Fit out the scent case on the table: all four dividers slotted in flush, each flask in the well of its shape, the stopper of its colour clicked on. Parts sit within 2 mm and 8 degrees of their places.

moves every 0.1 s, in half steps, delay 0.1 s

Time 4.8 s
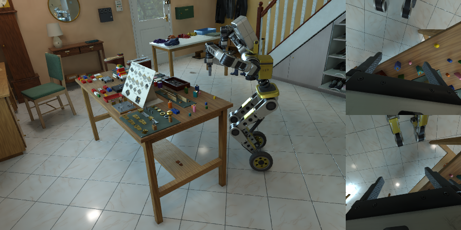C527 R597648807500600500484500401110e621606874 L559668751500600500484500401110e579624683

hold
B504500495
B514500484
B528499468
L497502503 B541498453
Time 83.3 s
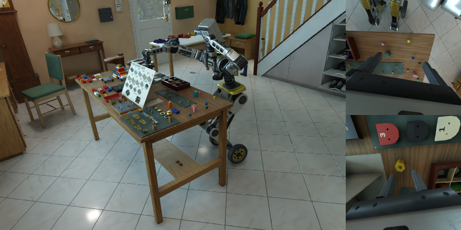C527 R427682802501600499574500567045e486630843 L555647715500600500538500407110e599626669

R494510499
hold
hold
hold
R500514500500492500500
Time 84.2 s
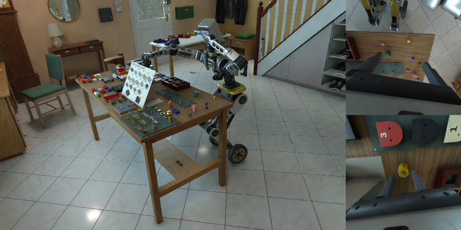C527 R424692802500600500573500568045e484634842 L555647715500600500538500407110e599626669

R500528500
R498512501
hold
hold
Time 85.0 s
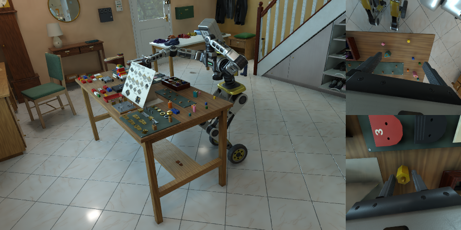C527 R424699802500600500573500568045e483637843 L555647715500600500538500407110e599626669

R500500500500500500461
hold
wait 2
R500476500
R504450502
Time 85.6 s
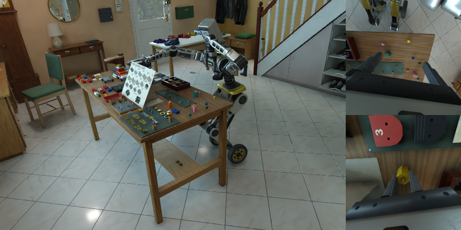C527 R424698802500600500573500568029e483637843 L555647715500600500538500407110e599626669

R521428507498496501500
R541426516500492500500
R568446527500488500500
R592474534500484500500e537460594
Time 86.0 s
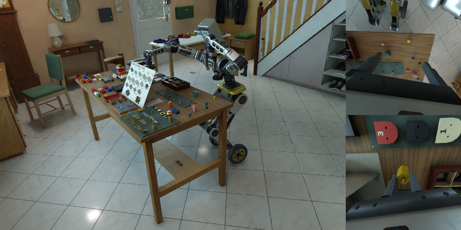C527 R430684804499600500570501571029e486629848 L555647715500600500538500407110e599626669

R603488538500480500500e541470595
R605490539500480497500
R605490539500482497500
R603490538500482497500
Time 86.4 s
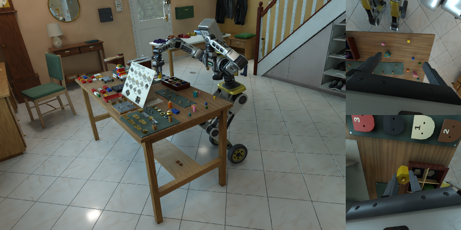C527 R452681812499600499560501580029e495623868 L555647715500600500538500407110e599626669

R601490537500480497500e537526575
R597490535502482499500
R578492530500486500500
R555494520500490500500
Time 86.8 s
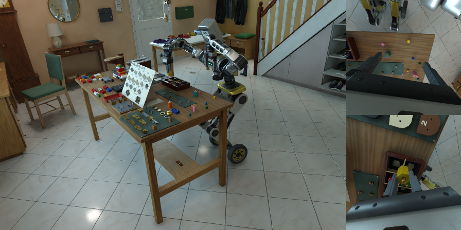C527 R473679820499600500548501588029e503627885 L555647715500600500538500407110e599626669

R527498512
R508500504500498497500
hold
hold
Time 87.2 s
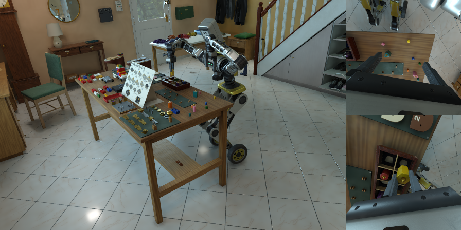C527 R479678822500600499545501589029e506629889 L555647715500600500538500407110e599626669

hold
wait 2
R499522498
R497546500
R498562501
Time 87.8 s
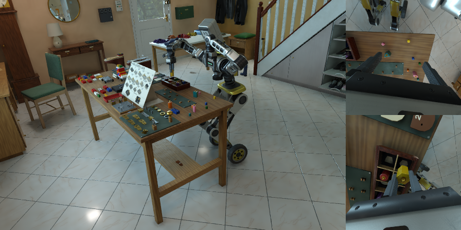C527 R478681822500600499545501589029e506630889 L555647715500600500538500407110e599626669

R498564501
R500550500e496510501
R500530500
R500512500501500502500
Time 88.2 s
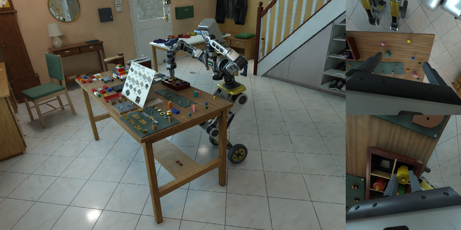C527 R478693822500600499545500589029e504634890 L555647715500600500538500407110e599626669

hold
hold
hold
R500504500
R500510500
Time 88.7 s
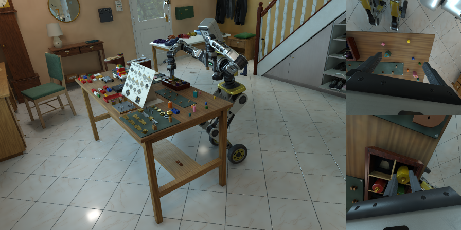C527 R478694822500600500545500589029e504634890 L555647715500600500538500407110e599626669

hold
hold
hold
R500500500500500500517
hold
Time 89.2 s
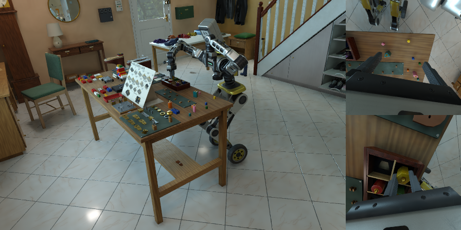C527 R478696822500600500545500589029e504634890 L555647715500600500538500407110e599626669

hold
hold
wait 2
R500476500 L491506482e509504498
R502452496 L481512461e517510496
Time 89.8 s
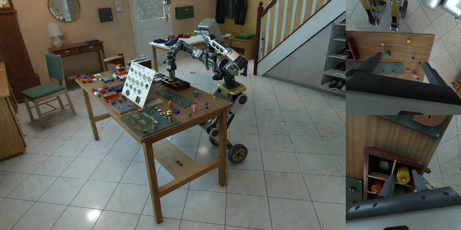C527 R478695823500600500545500589046e504634890 L555647715500600500537500407110e599626669

R511438476500502500500 L472520440e521518494
R522440451500504500500 L463524425e519522492
R535464426502506499500 L458526416e509522492
R544492408502508499500 L457528414e504522492
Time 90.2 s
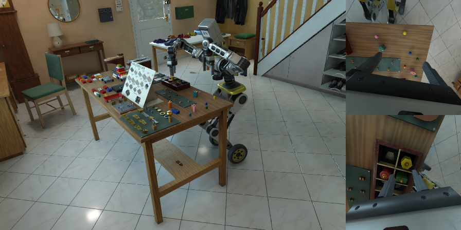C527 R482683815499600500547501588046e503628886 L548652701500600500538500407110e603630668

R548504403499508498500e465466418 L457530414
R548506403497508500500e470470411 L457528414
R549506402499510498500 L457526414
R548504400500510500500 L457528414
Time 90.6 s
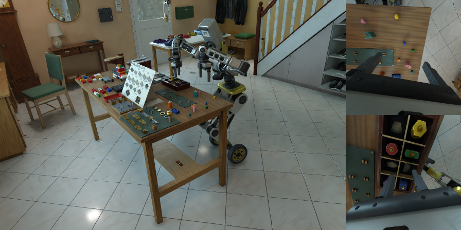C527 R492683794500600500552500585046e497619868 L539658683501600500538500407110e602634666

R548504400500508500500 L458528416
R546504401497508500500 L460526422
R548506403497508500500 L468520438
R548506403500508500500 L477512459
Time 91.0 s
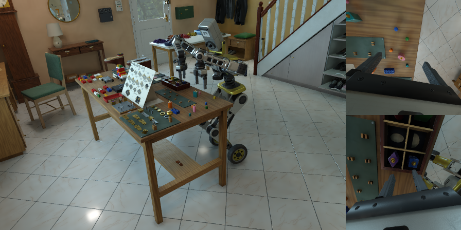C527 R503684773500600500558500581046e494613845 L531664665501600501538500407110e598636665

R549504402500508500500 L488506479
R546504401497508500500 L495502494
R546504401497508500500
R548504403500510500500
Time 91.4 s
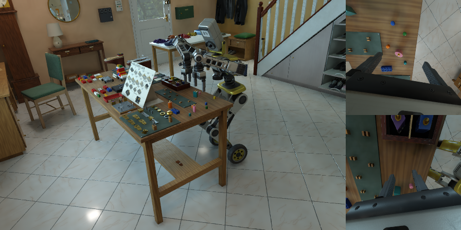C527 R513685751500600500563500578046e497612822 L529665661500600500538500407110e596636665

R546504404500510500500
R544504408499508498500
R534504427497506500500
R524502450498504501500
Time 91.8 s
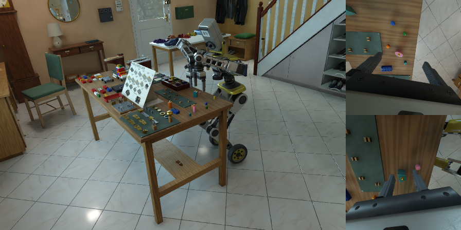C527 R523686731500600501568499573046e506615801 L529665661500600500538500407110e596636665

R511500476
R504500492
hold
hold
hold
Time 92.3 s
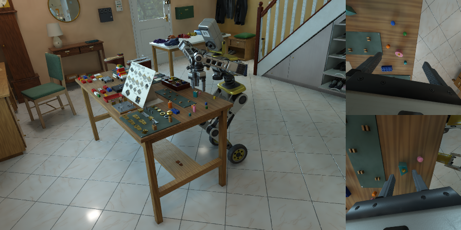C527 R526686726500600500569500573046e510617795 L529665661500600500538500407110e596636665

R498516501500500500495
R500534500
R502546499
R502548499499502498500
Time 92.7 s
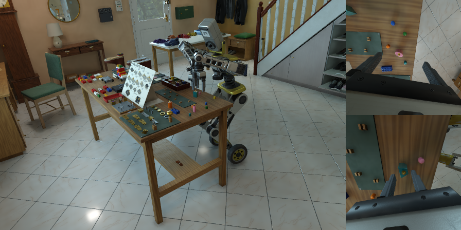C527 R526691726500600500569500573041e510619795 L529665661500600500538500407110e596636665

R500540500
R500526500
R502512499
R500504500
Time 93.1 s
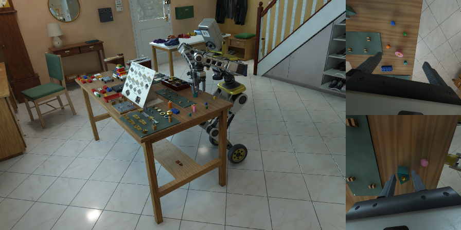C527 R526698726501600500570500572041e508622793 L529665661500600500538500407110e596636665

hold
hold
R500498500500500500460
hold
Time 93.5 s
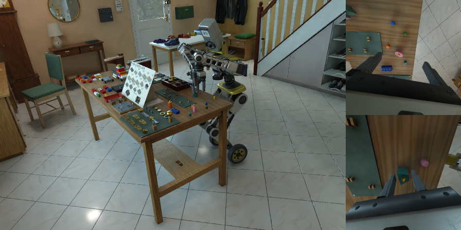C527 R526699726500600500569500572041e508622793 L529665661500600500538500407110e596636665

hold
hold
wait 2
R500478500
R500452500
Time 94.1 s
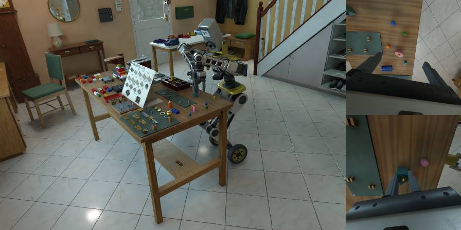C527 R526699726500600500569500572025e508622793 L529665661500600500538500407110e596636665

R497426503500498500500
R492414512500494500500
R474424538500484500500
R459450564500474500500
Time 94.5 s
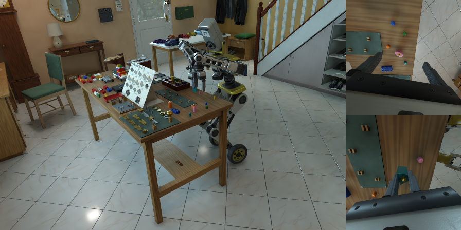C527 R525684727500600500568500573025e509616797 L529665661500600500538500407110e596636665

R446476579500466500500
R442492585501462502500
R441500586503462500500
R441502586502462499500
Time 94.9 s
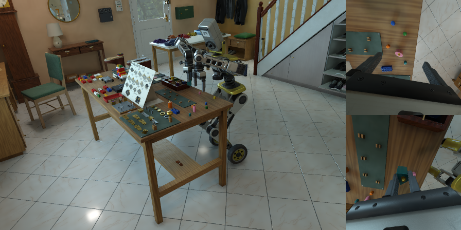C527 R514677743500600499549501587025e500613814 L529665661500600500538500407110e596636665

R441500586500462500500
R442500588500462500500
R444500586500462500500
R441500586501462502500e490518587
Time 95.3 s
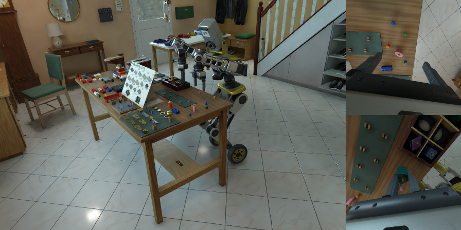C527 R503678759500600499525501597025e492616834 L529665661500600500538500407110e596636665

R441498586501462502500e496518585
R441498586503462500500
R441498586502462499500
R441500586500462500500
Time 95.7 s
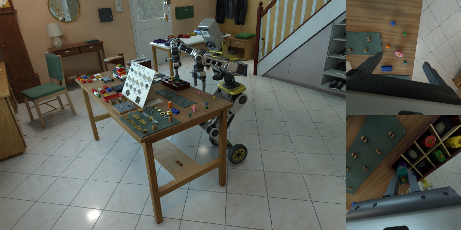C527 R488677781500600500494500600025e490621853 L529665661500600500538500407110e596636665

R442500585500462500500
R442500585501462502500
R442498585501462502500
R447498581500464500500e520520553
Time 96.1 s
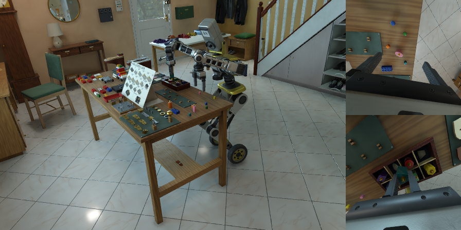C527 R477677797501600500469500595025e492629869 L529665661500600500538500407110e596636665

R456500563500472500500
R470500542501480502500
R485500520
R497498505500496500500
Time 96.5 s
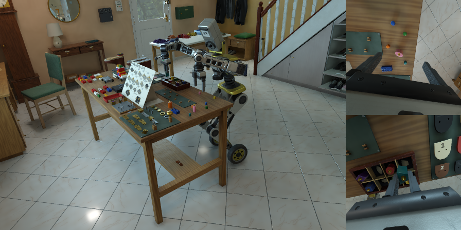C527 R466677813500600500447500585025e495633878 L529665661500600500538500407110e596636665

hold
R500500500
hold
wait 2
R503524500
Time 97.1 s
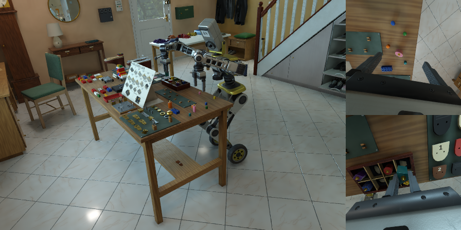C527 R465677814500600500445500584025e496633878 L529665661500600500538500407110e596636665

R504548499
R503566500
R500568500
R500552500
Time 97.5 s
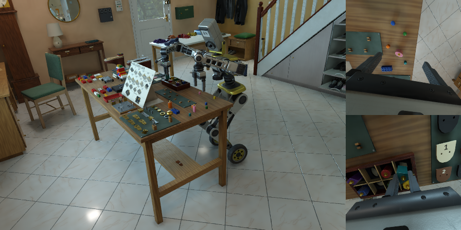C527 R466686814500600500445500584025e495636880 L529665661500600500538500407110e596636665

R500532500
R503514500
hold
R500498500
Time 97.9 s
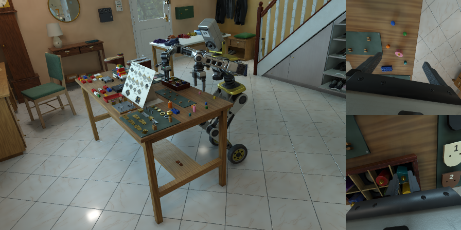C527 R466695814500600500445500584025e495639880 L529665661500600500538500407110e596636665

hold
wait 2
R500506500
R500512500
hold
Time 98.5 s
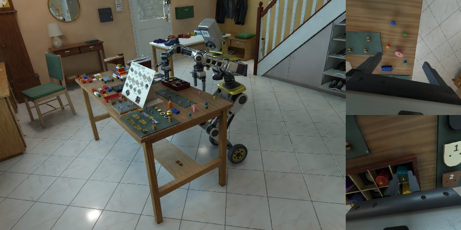C527 R466695814500600500445500584025e495639880 L529665661500600500538500407110e596636665

hold
R500508500
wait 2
R500496500
R500486500
R500476500
